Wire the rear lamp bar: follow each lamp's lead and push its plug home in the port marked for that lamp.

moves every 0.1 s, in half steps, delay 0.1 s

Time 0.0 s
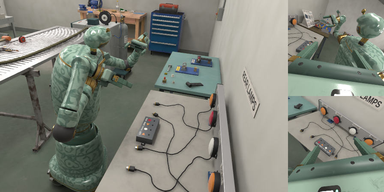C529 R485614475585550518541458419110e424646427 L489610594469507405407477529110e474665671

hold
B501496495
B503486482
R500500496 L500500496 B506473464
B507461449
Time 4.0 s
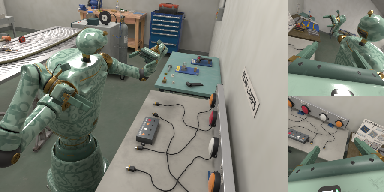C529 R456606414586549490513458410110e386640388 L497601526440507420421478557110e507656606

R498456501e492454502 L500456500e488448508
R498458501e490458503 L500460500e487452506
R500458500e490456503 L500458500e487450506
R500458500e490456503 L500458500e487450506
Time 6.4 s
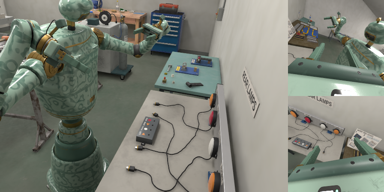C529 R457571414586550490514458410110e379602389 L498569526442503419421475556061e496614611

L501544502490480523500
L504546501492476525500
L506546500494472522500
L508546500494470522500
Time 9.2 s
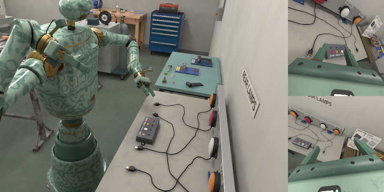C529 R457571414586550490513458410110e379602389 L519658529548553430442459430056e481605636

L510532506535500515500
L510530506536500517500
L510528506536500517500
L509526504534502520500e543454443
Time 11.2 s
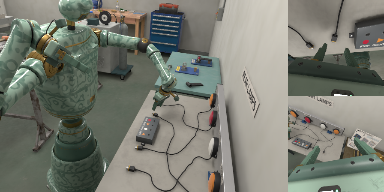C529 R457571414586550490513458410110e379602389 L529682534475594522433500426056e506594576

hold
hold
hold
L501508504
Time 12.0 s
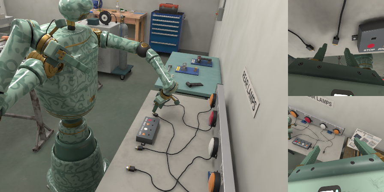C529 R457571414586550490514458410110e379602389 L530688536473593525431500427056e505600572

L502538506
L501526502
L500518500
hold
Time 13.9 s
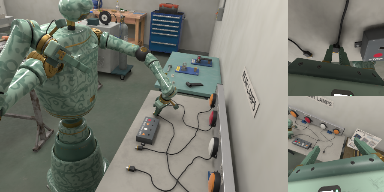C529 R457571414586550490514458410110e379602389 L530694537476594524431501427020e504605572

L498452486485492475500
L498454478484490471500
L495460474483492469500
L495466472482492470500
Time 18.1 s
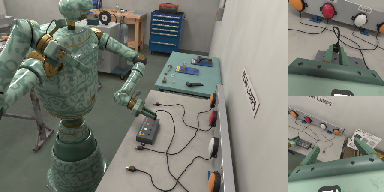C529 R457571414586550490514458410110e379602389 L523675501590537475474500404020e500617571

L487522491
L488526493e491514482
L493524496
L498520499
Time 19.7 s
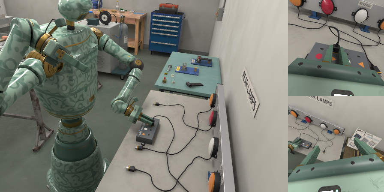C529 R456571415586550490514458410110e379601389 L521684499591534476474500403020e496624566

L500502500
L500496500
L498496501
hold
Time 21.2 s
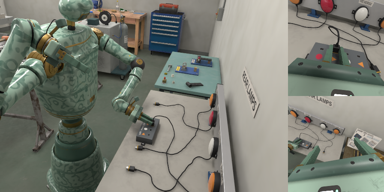C529 R457571414586550490514458410110e379601389 L521684499590537475473499404020e497623567

hold
hold
L497498503503498503500
L491494505504498507500
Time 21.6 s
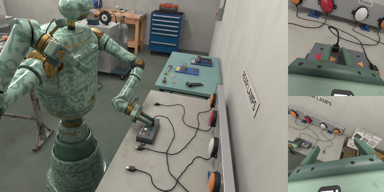C529 R457571414586550490514458410110e379601389 L520684499589537475473500404033e497622567

L481488505504500514500
L469482508505500519500
L471482522505498528500
L482482542507498533500
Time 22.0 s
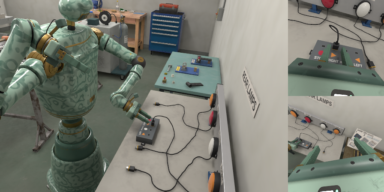C529 R457571414586550490514458410110e379601389 L515681501584548477473500404033e499620570

L500488560508498537500
L513496571508496537523e524438572
L522500573506494538500
L523504568506494538500
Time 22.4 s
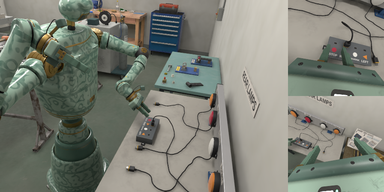C529 R457571414586550490514458410110e379601389 L516679514569570482476499403051e503610583

L519506563506496538500
L518508559506496538500
L520508559506494538500
L518508557506494538500
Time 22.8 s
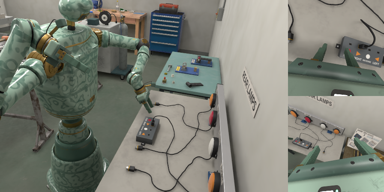C529 R457571414586550490514458410110e379601389 L521680527547587487479497402056e504600597

L517506555506496538500
L516506554506496538500
L516506554506496538500
L516504554506496538500
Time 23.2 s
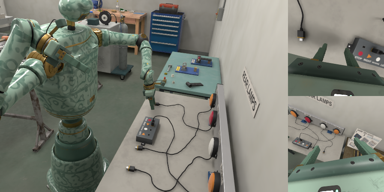C529 R457571414586550490514458410110e379601389 L525682539521598493484496401056e502595606

L515504556506496538500
L515504554506496538500
L515502556506496538500
L515502556506496538500
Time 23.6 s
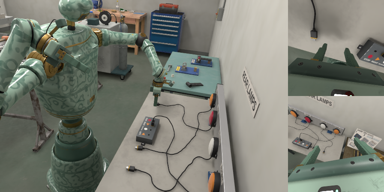C529 R457571414586550490514458410110e379601389 L528683551493600498488497401056e501594609

L514502552505496536500
L513500548507496533500
L511500542505498528500
L511500534504498522500
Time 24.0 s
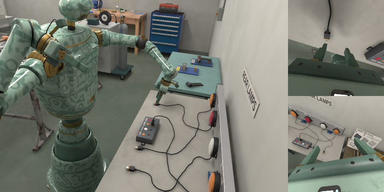C529 R457571414586550490514458410110e379601389 L532684563467594502492499400056e502597606

L507500525502498516500e506508476
L504498515503500510500
L503498510
L501500504501500502500
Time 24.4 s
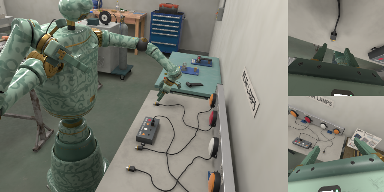C529 R457571414586550490514458410110e379601389 L533684568457590503492500400056e503600601

hold
hold
L498500501
L499506502
L500516508
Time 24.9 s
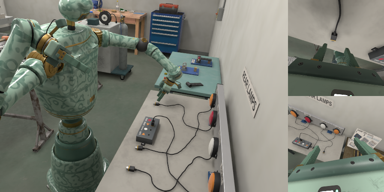C529 R457571414586550490514458410110e379601389 L534684568457590503492500400056e503600601

L504530514500502500500
L504540515
L503542512
L502536506
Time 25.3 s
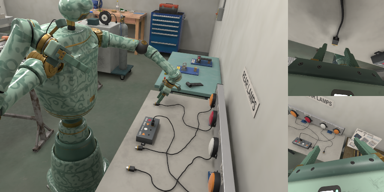C529 R457571414586550490514458410110e379601389 L534690570456590503492500400056e503605599

L501524502501502498500
L501514502
L500506500500500500500
hold
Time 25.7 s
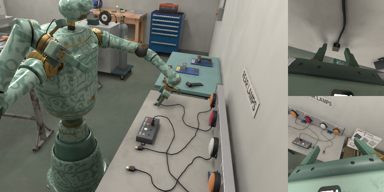C529 R457571414586550490514458410110e379601389 L534696571457590504491500400056e502609597

hold
L498500501500500500460
L498500501500500500460
L500500500500500500460
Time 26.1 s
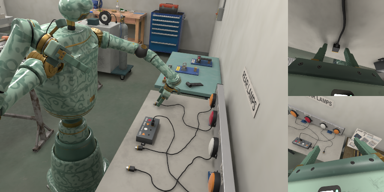C529 R457571414586550490514458410110e379601389 L534696571457590504491500400041e502609596

hold
hold
hold
L501490502499500496500
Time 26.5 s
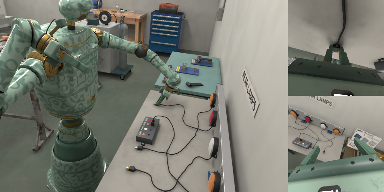C529 R457571414586550490514458410110e379601389 L534696571456590504491500400020e502609596

L500482500497500490500
L501470496498502484500
L501462487496502478500e497450549
L497466472495502472500
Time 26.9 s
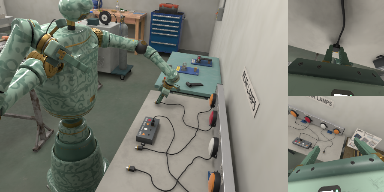C529 R457571414586550490514458410110e379601389 L535692570465594503490499401020e502605602

L492474456496502468500
L490480449495502464500
L490482447493504465500
L491482444493504465500
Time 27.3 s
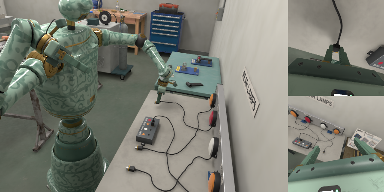C529 R457571414586550490514458410110e379601389 L533686561490599499488498401020e500596611

L491482444493504465500
L492482446493504465500
L490482447495504464500
L490480447495502464500
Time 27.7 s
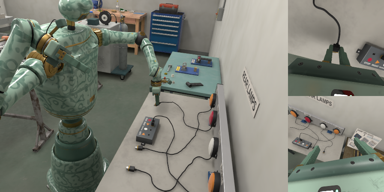C529 R457571414586550490514458410110e379601389 L531682549516598494484496401020e500593612

L492480446495502464500
L492480446495504464500
L492482446495504464500
L492484448493504465500
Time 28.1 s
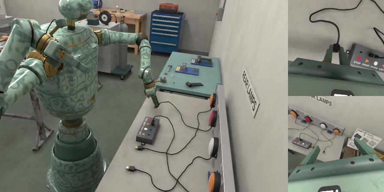C529 R457571414586550490514458410110e379601389 L529678537541590489481497402020e502593608

L493488450492504463500e510524460
L491490451494502462500
L491492451495502464500
L491492453493504465500
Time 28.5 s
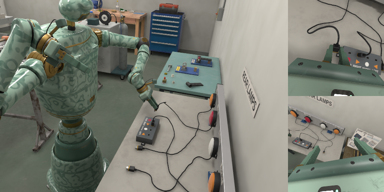C529 R457571414586550490514458410110e379601389 L527675526564575484478498403020e504599599

L492496456495504464500
L492498461495504466500
L491498465494502469500
L492498471495502474500
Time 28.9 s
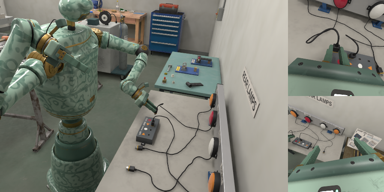C529 R457571414586550490514458410110e379601389 L526675516580556479475499403020e503608590

L494498477497502480500
L496500485498502486500
L497500490498502492500
hold
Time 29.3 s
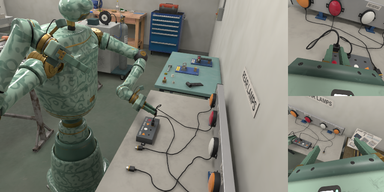C529 R457571414586550490514458410110e379601389 L524675512587544476474500404020e502615584

hold
hold
hold
L499508498
L497516495
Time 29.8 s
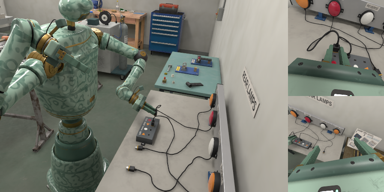C529 R457571414586550490514458410110e379601389 L525675511587544476473499404020e501616584

L496524493
L498528492
L497526497
L498520501
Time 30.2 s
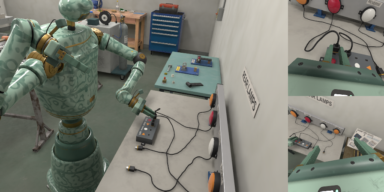C529 R457571414586550490514458410110e379601389 L524680510587544476474499404020e500619581

L500516500e497504488
L502518499
L502524499
L502524501501500502500
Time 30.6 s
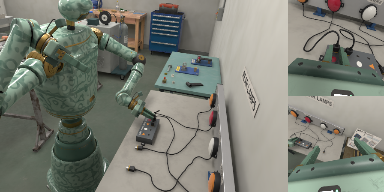C529 R456571415586550490514458410110e379601389 L524683510587542476473500404020e499620580

L502528501
L502526501
hold
L504526499
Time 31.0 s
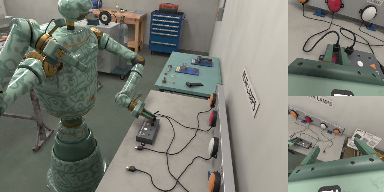C529 R456571415586550490514458410110e379601389 L523684510588540475474499404020e499622580

hold
hold
L502518499
L500510500
L500502500
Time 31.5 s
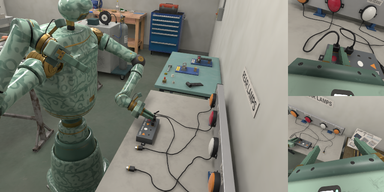C529 R456571414586550490514458410110e379601389 L524684510588541476474500404020e499622580

L500498500
L498496501
hold
hold
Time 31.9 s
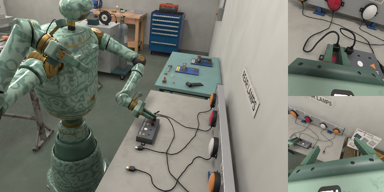C529 R457571414586550490514458410110e379601389 L524684510587543475473499404020e499621580

hold
L498498501500500500500
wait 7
R507504502501498502460 L498498501500498500513
R520508505503494503460
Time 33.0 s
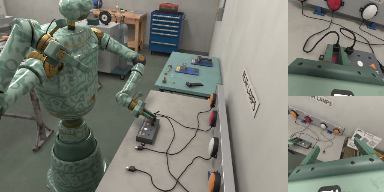C529 R457571414586550490514458410110e379601389 L524684510587543475473499404020e499621580

R542516511508486506464 L492498502503498503500
R562526514513480509500 L488494503504500507500
R577534518515474510500 L479488508504500515500
R587538522520472511500 L473482514506500521500
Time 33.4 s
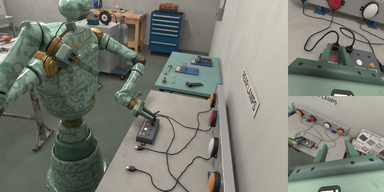C529 R465574416584555501524464410056e380598389 L522683510586546477474500404033e499621581

R589542524521470509500 L476476533506500523500
R589544522524470504500 L486472557506502521523
R582546519526474497500 L506474577504504515500
R571546518529480492500 L526478588503504510500e503436588
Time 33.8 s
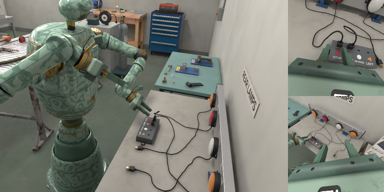C529 R485583421576558528546481413056e382586387 L518678517577560478473500404054e502614590

R558548515531486485500 L537478592502504508500
R544548511532494481500 L542478588503504510500
R527548509531500477500 L542478586503504510500e464456603
R515550510531506477500 L540478587502504508500e453466602
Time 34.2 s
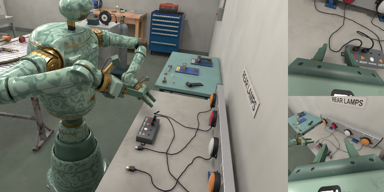C529 R499595425577540549555497416056e385584387 L526673538571566476469500405056e498598616

R504558514532512479500 L538478581502506508500e448474591
R498568515528516482500 L536480571503506505500e451478573
R493582519522522488500e481552507 L530484558503504503500
R490590523517528495500 L523488546501502504500e469488537
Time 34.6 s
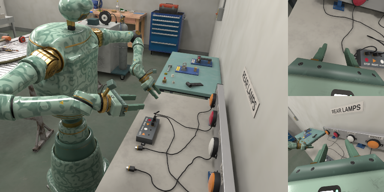C529 R500607427585519549548507413056e382592387 L534669553567570475465500406056e489594630

R491586527509526504500 L514492529e478498525
R495574526503522512500e516510498 L507498517501500502500e486502516
R496570522500520516500 L505498509e492502508
R496574522498518523500 L502500506
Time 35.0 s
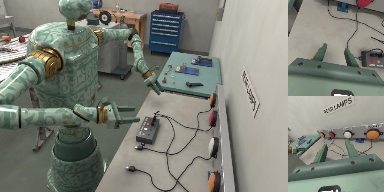C529 R499624433593516533531515406056e382600388 L537667561566571475464500407056e484592636

R497574526495518528500 L501498502
R499572527492516533500
R500570529491514536500
R501564527491512538500
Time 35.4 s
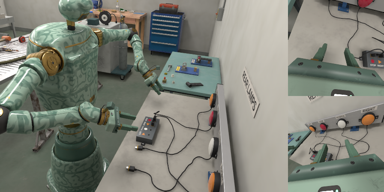C529 R499642439591538519513516402056e391610389 L537667561565571475464500407056e484593636

R503558526493512537500
R504554524493510537500
R504552522491508538500
R504548522491508538500
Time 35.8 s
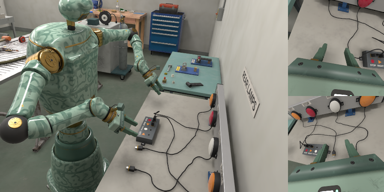C529 R500653444580559510503513401056e401617392 L537667561566571475464500407056e484593636

R504544522493508537500
R506540521494506539500
R505536519494504539500
R505534517496504538500
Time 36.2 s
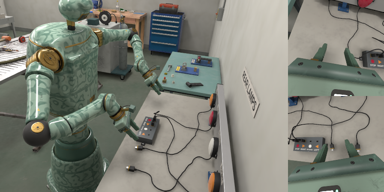C529 R501663449560580503495508400056e416624398 L537667561566571475464500407056e484593636

R505534517496504538500
R505530517497502536500
R505528517498500538500
R507526517498500538500
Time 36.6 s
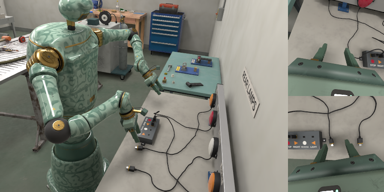C529 R503671453535594500492503400056e430626404 L538667561566571475464500407056e484593636

R506524515500500537500
R506522515500500537500
R506520515502500537500
R506518513502500537500
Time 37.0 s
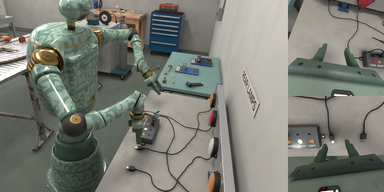C529 R504677457507600499492500400056e443625413 L538667561566571475464500407056e484593636

R506516513502498537500
R505514511501498535500
R505512511503498532500
R505508509503498526500
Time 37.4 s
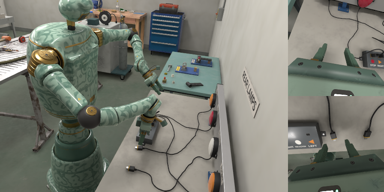C529 R506681460479598501494499400056e454622424 L538667561566571475464500407056e484593636

R503504505501498520500e531484539
R501504504500498515500
R502502501500500508500
hold
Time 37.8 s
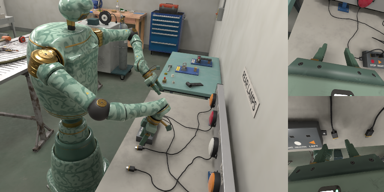C529 R507682461463593501496500400056e461620433 L538667561566571475464500407056e484593636

hold
hold
hold
R498508501
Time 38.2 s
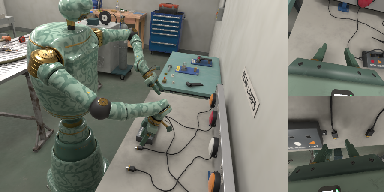C529 R507683462461592502495500400056e462620434 L538667561566571475464500407056e484593636

R498516501
R498530501
R496540499
R498540499
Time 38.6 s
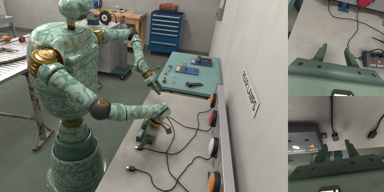C529 R507688462461592502495500400056e461622435 L538667561566571475464500407056e484593636

R498534501
R500522500
R499514498
R498506501500500500500
